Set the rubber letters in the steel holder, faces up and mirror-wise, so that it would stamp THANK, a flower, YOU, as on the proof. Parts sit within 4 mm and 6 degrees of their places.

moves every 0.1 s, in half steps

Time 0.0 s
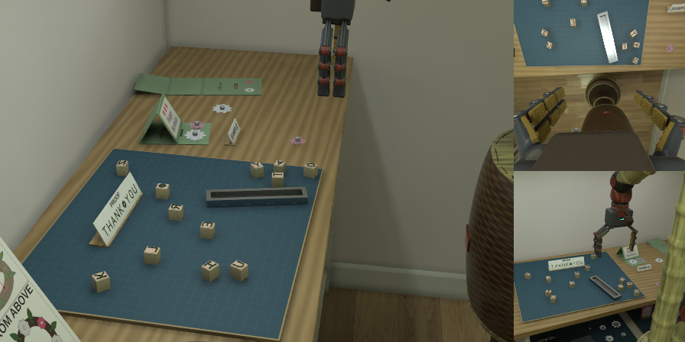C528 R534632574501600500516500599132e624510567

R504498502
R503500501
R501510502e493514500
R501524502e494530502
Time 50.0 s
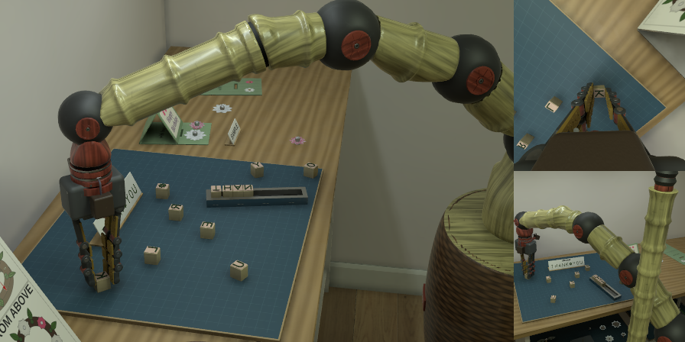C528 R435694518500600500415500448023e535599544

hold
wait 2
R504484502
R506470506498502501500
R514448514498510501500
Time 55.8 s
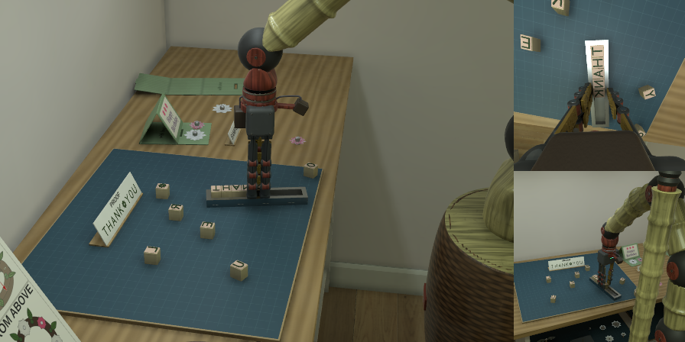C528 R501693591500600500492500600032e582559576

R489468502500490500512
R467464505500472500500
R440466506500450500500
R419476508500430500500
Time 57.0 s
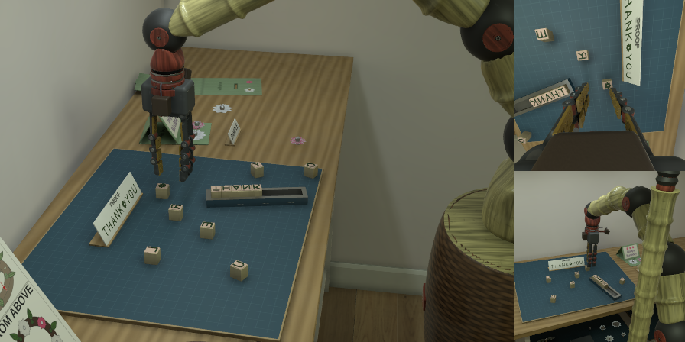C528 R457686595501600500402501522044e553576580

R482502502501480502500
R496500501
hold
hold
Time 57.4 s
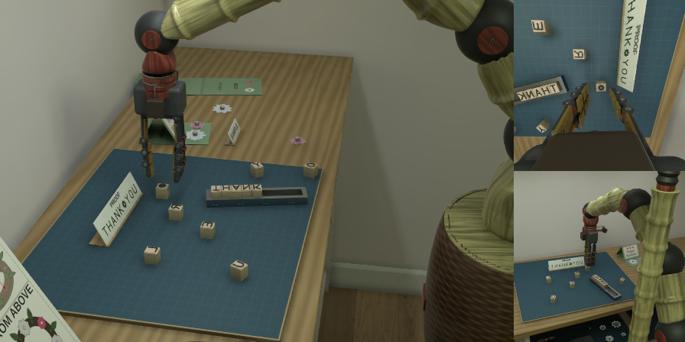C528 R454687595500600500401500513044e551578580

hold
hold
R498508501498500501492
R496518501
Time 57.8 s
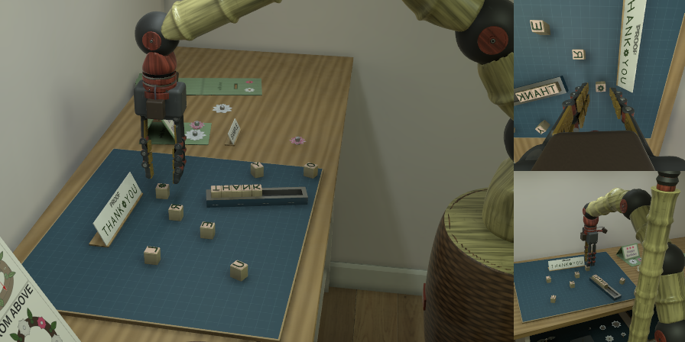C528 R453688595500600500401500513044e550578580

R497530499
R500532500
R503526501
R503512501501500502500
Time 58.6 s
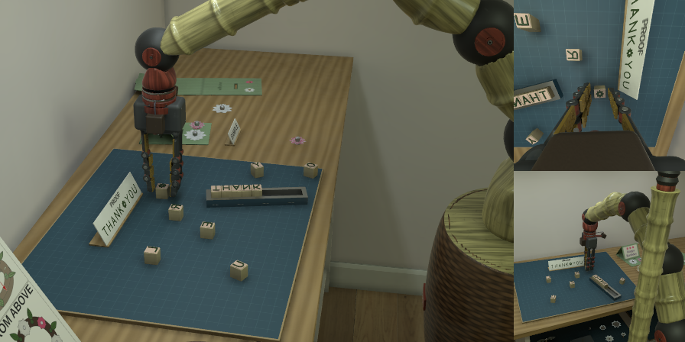C528 R453695595500600500401500513036e548581580

hold
hold
hold
hold
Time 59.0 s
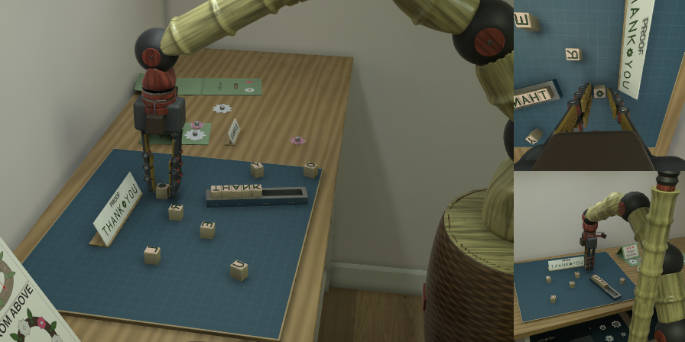C528 R453695595500600500401500513030e548581580

hold
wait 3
R503496501500500500495
hold
hold
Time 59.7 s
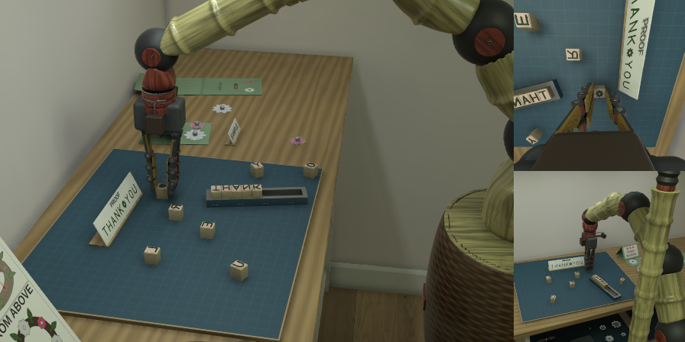C528 R453695595500600500401500513023e548581580

hold
hold
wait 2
R506486501498502501500
R513474501498508501500
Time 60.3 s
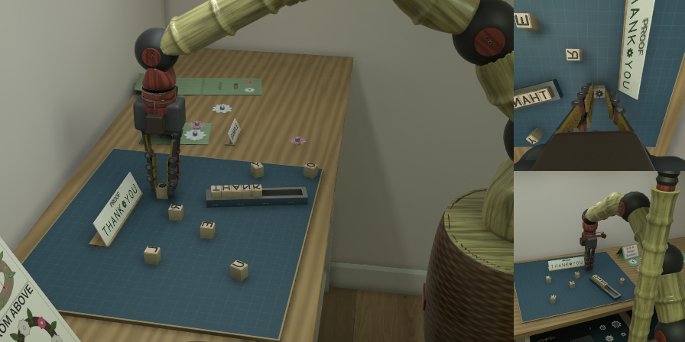C528 R453694595500600500401500514023e548581580

R532462501500522500500
R554458498500538500500
R576452495500554500500
R593450496499564498500
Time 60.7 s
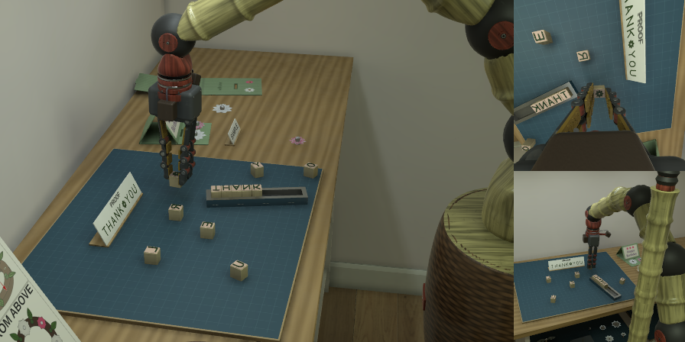C528 R463686594499600500407499537023e558572579

R602452495499570498500
R602458495499574498500
R604468494499576498500
R604476494498576497500
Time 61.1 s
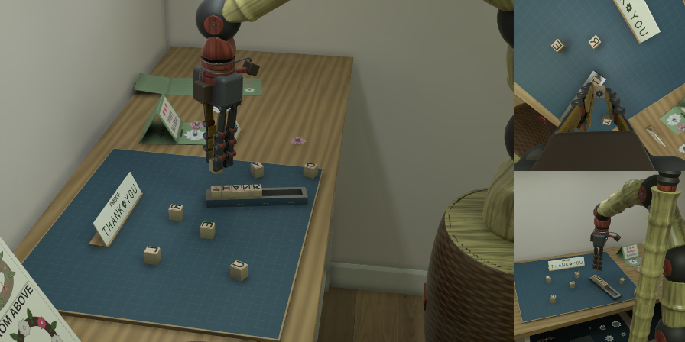C528 R483678593498600501438499578023e576560577

R607490494498576497500
R600506496499572498500
R583532498499558498500
R558548498499542498500
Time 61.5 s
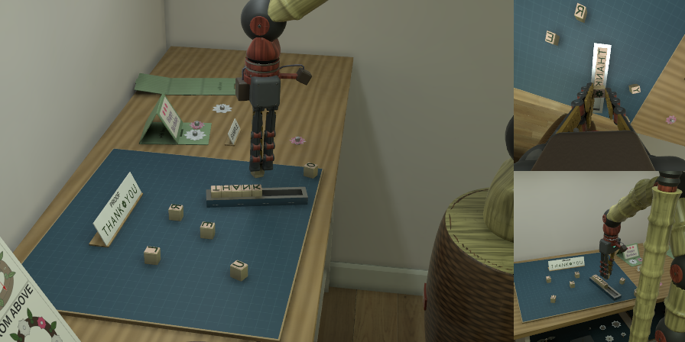C528 R503680592499600500482499598023e590555575

R531548499499524498500
R512534500
R506516501
hold
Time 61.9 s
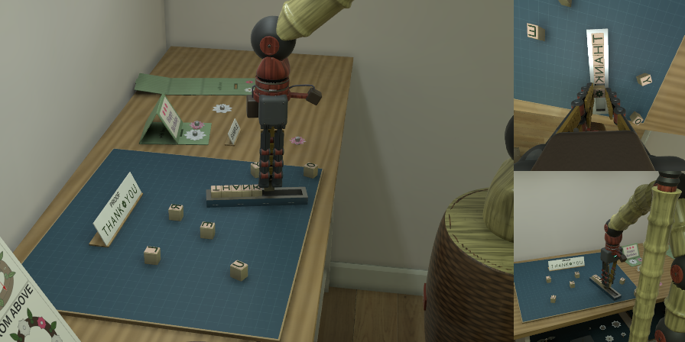C528 R507688591500600500493500600023e589556575

hold
hold
hold
hold
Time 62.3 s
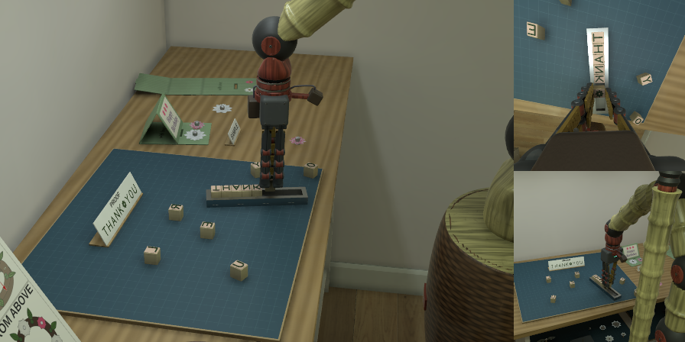C528 R507688592500600500492500600023e589556575

hold
hold
R498500501
R496504501
R496508501
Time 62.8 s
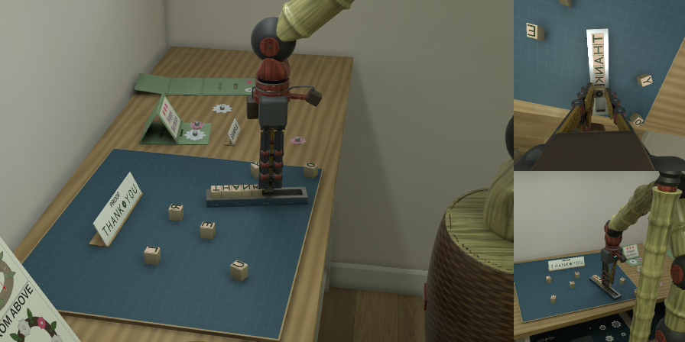C528 R506688591500600500492500600023e588556576

R498508501
R501508502
R501508502
R502510503
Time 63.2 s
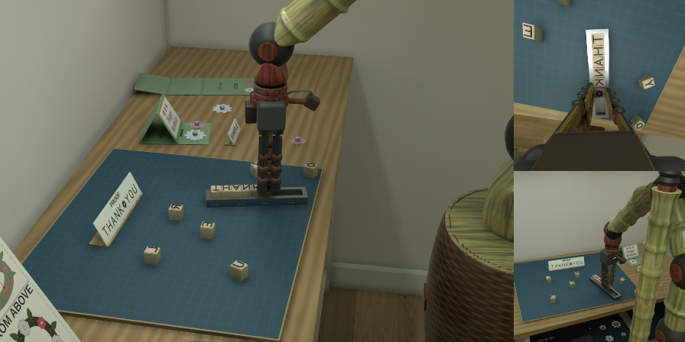C528 R506691592500600500492500600023e587557576

R501508504
R501508502
R501508502
hold
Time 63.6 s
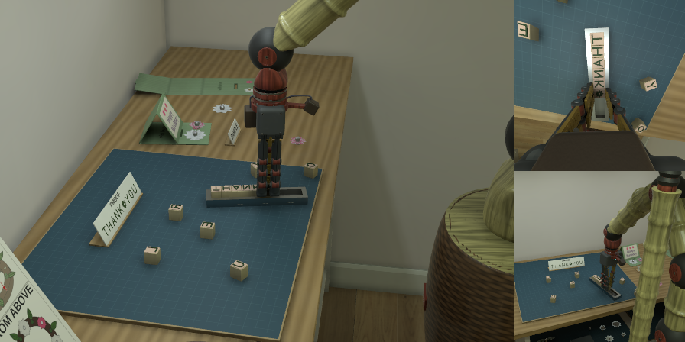C528 R505693592500600500492500600023e585558576

R503496501
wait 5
R501498502500500500510
R502498503500500500509
hold
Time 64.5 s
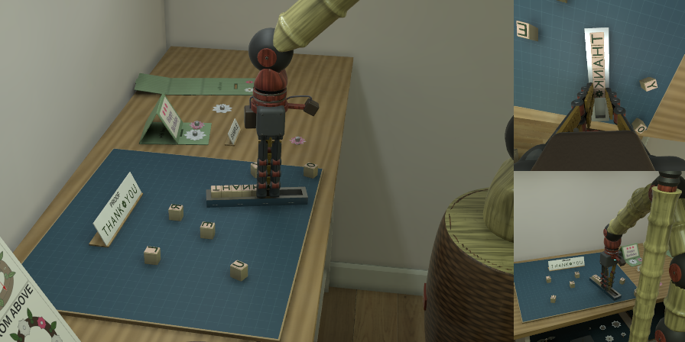C528 R505693592500600500492500600024e585558576

hold
hold
R503488501
R503476501500502500512
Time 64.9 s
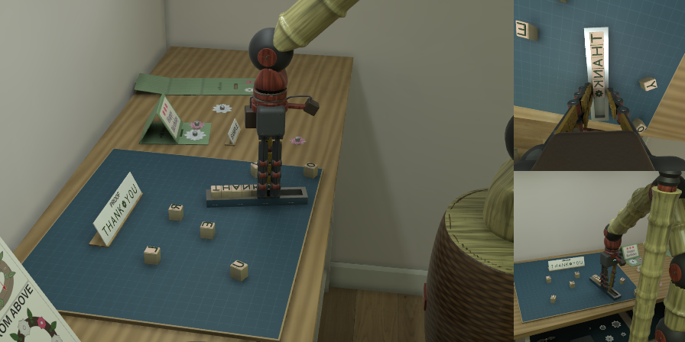C528 R506693592500600500492500600032e586558576

R500468507500518500500
R498468516500542500500
R497474524498570501500
R497480531498590501500
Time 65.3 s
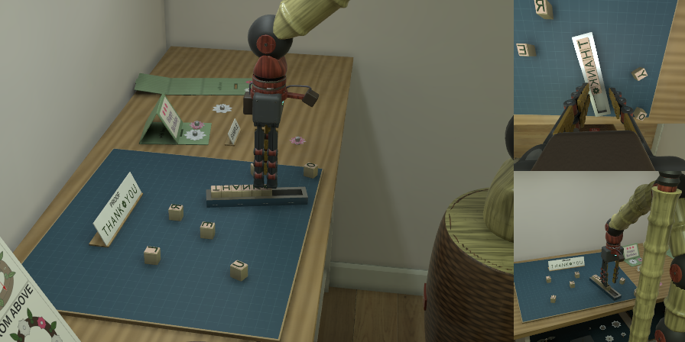C528 R505687594500600500519500598045e588556576

R497484535500600500500
R495488537500602500500
R495490537500604500500
R495492537500604500500
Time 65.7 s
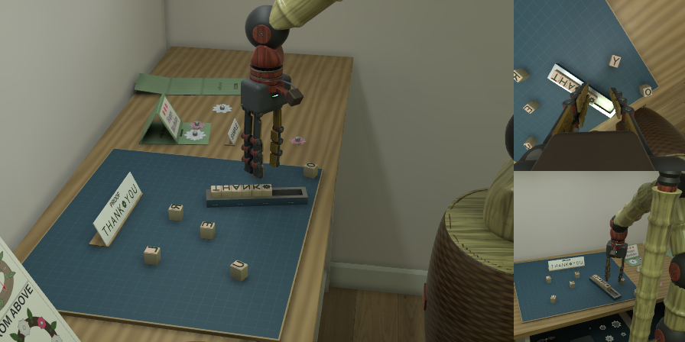C528 R504685601500600500579500561044e587557579

R496494534500604500500
R497496535498604501500
R497498535498604501500
R497498535500604500500
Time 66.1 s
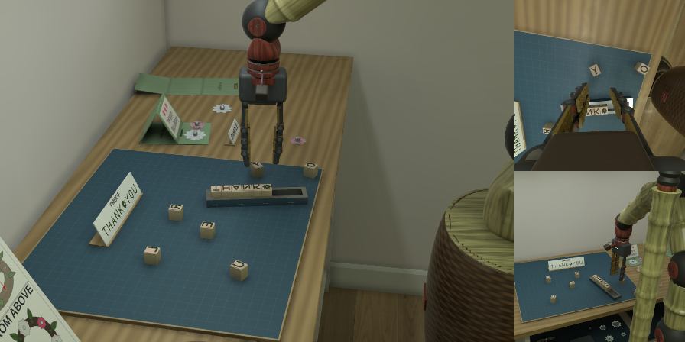C528 R502685609500600499600500492044e585558582

R496500534500604500500
R494500535501604502500
R497502531501596502500
R498502526500582500500
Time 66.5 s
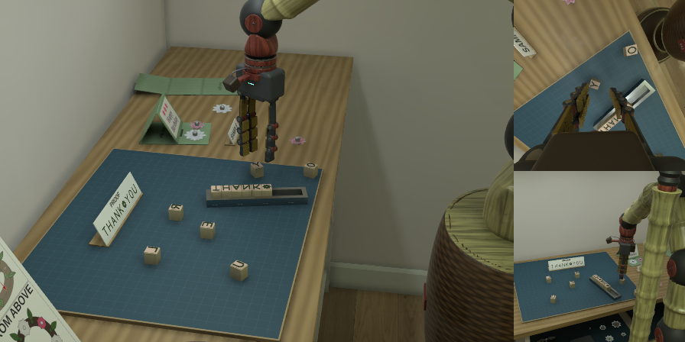C528 R501685616500600500569500428044e583559585

R499504520500560500500
R499504513500540500500
R502504506501520502500
R501500502501508502500
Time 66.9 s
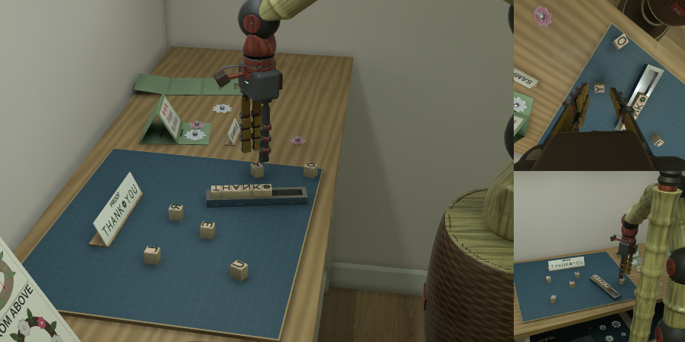C528 R500687619500600500543499410044e582560586

hold
hold
hold
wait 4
R501506497500500500492
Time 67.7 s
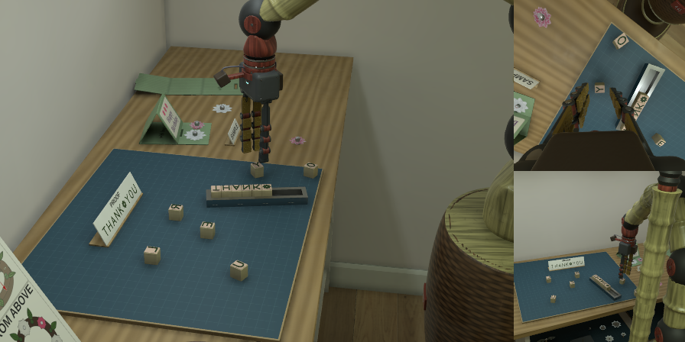C528 R500687619500600500542500409044e582560586

R499518496
R501528497
R500530500
R500522500
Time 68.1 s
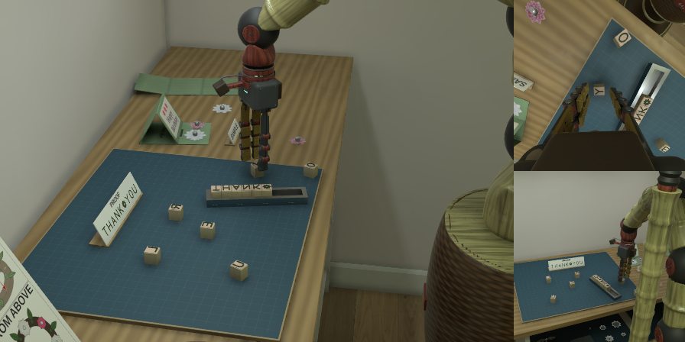C528 R500692618500600500542500409043e579562587

R502512499
hold
hold
R503496501500500500484
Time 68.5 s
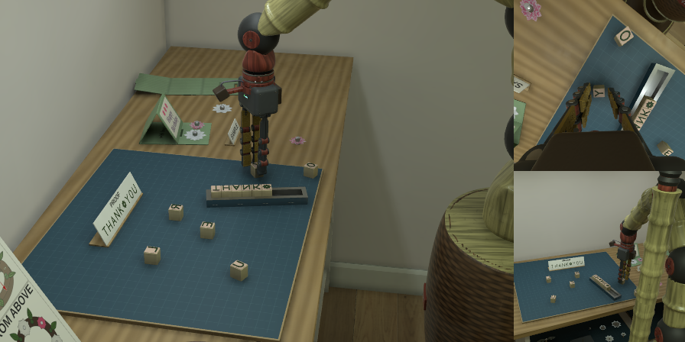C528 R500694618500600500542500409036e579562587

hold
hold
hold
hold
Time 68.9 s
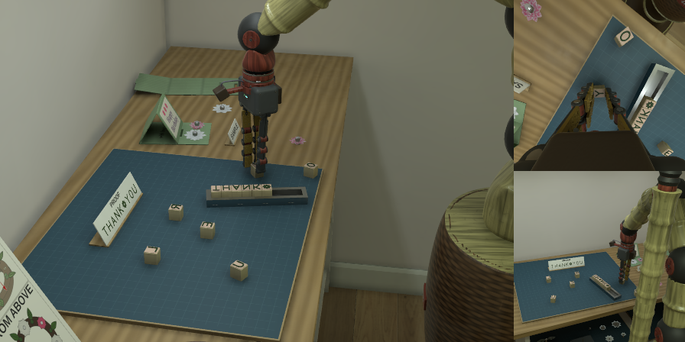C528 R500694618500600500542500409023e579562587

hold
R502488499500496500496
R502478496500488500500
R507472488500466500500
R511472481500442500500
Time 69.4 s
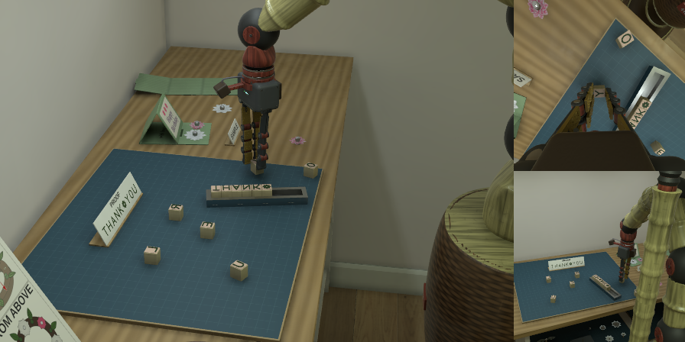C528 R500691617500600500552500414023e580561586

R513472472500420500500
R515474468500406500500
R516476466502398499500
R516476466500396500500
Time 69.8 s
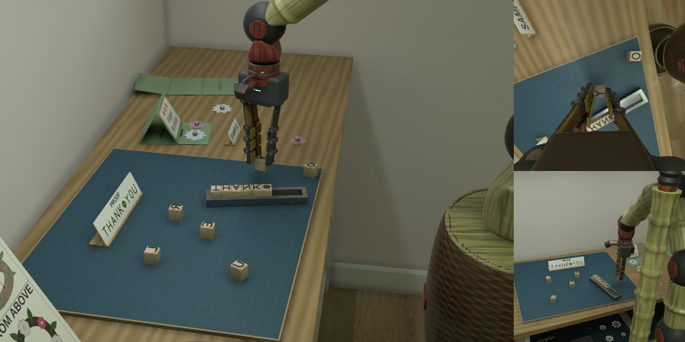C528 R503686611500600500592500462023e585558583

R517480465500396500500
R518482466500396500500
R518484466502396499500
R517486467501396497500
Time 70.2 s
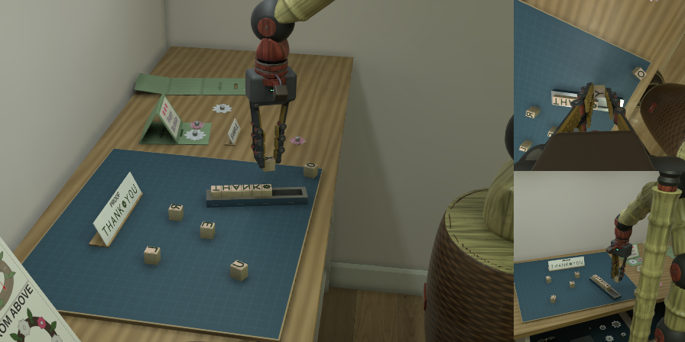C528 R506683604499600501594500534023e590556579

R516488466499396498500
R517492467499396498500
R517496467500396500500
R517504467500398500500
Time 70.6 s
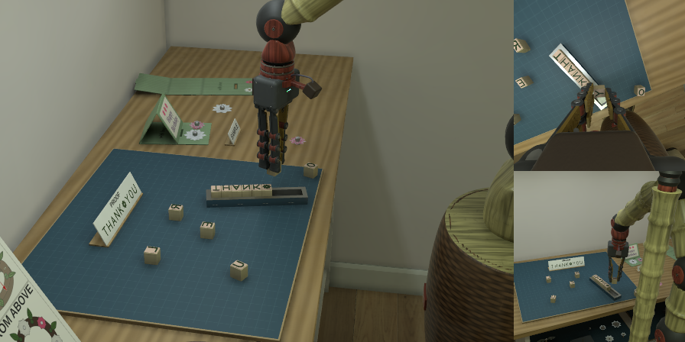C528 R509682597500600500547500588023e594554576

R515512471500410500500
R512522478500426500500
R507524486500452500500
R506524494500476500500
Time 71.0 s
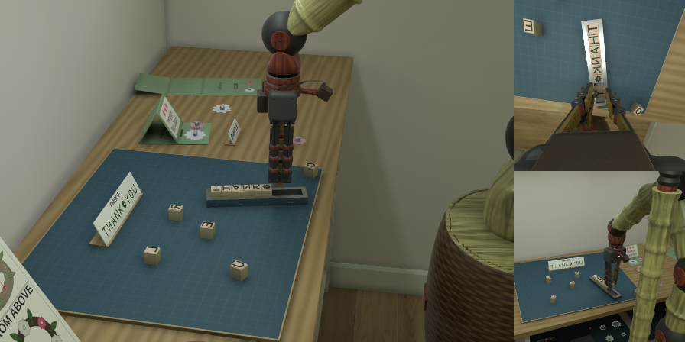C528 R511686592500600500496500600023e594555575

R504512499
hold
R503496501
hold
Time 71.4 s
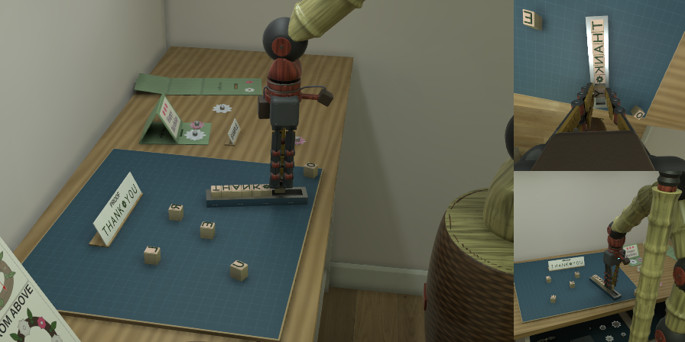C528 R512688592500600500493500600023e593555575

hold
hold
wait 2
R502496503
R502498503500498500500
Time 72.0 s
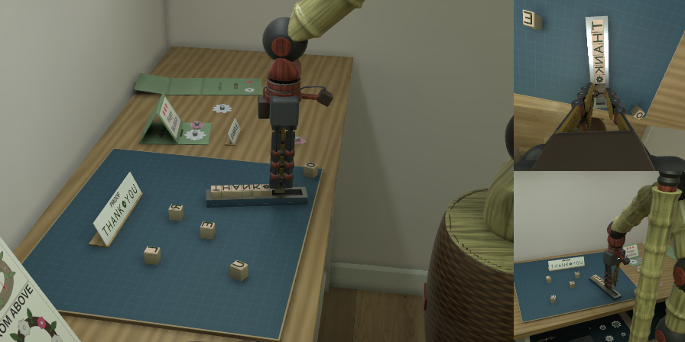C528 R512688592500600500493500600023e593555575

hold
R501498502
hold
hold
R500500500
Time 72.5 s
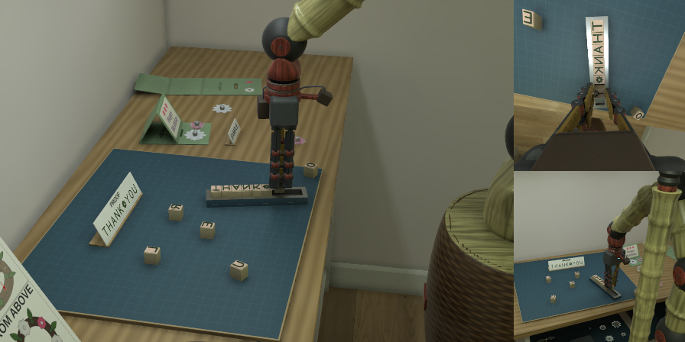C528 R511688592500600500492500600023e593555575

R498504501
R496508501
R496508501
R498508501
